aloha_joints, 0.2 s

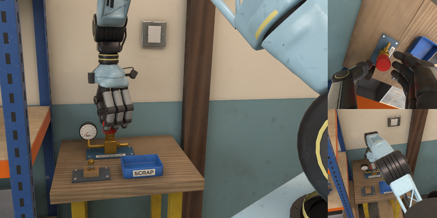R joints -1 44 -19 86 17 53 161, 802 -123 113, 0 0 -100, -100 6 0, 54, tips 0 -40 176, 30 37 178, 0 37 178, -30 37 178. Torso joints 478. Camera -7 376 398, 72 -65 -25, -66 -75 3
[-0.025, 0.760, -0.325, 1.504, 0.298, 0.931, 2.809, 0.35, 0.000, -0.040, 0.176, 0.030, 0.037, 0.178, 0.000, 0.037, 0.178, -0.030, 0.037, 0.178, 0.478]

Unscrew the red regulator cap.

[-0.023, 0.765, -0.323, 1.507, 0.300, 0.922, 2.806, 0.36, 0.000, -0.040, 0.176, 0.030, 0.038, 0.178, 0.000, 0.038, 0.178, -0.030, 0.038, 0.178, 0.478]
